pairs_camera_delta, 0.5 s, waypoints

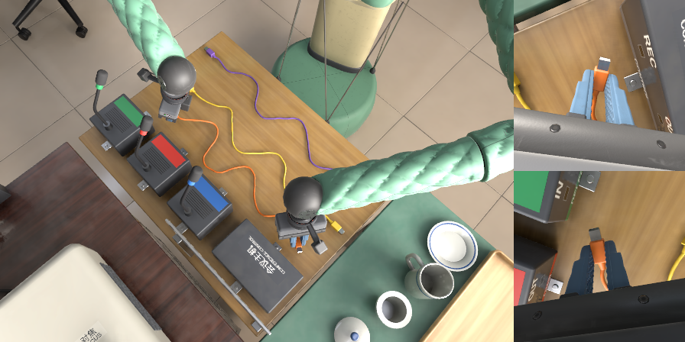R -241 -160 1087, -27 29 92, 20 -91 35, 15. L 103 176 974, 2 58 81, -98 16 -8, 15. Camera 1017, 2 -35 -93

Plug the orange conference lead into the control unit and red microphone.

R: position x=+33 y=+31 z=-14 rotation rx=+0.2 ry=-8.0 rz=-20.8 grip=-15 | L: position x=-20 y=-22 z=+0 rotation rx=-0.5 ry=+8.0 rz=+20.7 grip=-15
